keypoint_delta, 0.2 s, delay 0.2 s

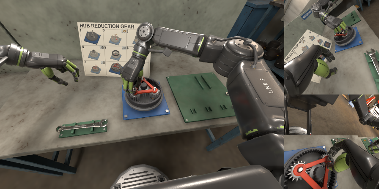R -33 379 351, -1 100 -1, -60 -1 -80, 27, tips 15 26 124, 24 68 125, 7 67 125, -10 40 66, -22 39 60. L -290 318 338, 16 98 8, -86 18 -48, 26, tips 15 -26 124, 23 -67 126, 6 -67 125, -10 -40 66, -21 -39 59. Base. Head -9 50. Camera 489, 0 77 64, 100 0 0

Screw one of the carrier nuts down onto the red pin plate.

R498500499474500503531501499t500504500i500496500m500496500r500500500l500500500 L499500500497501497505500501t500500500i500500500m500499500r500500499l500500500 B500500500
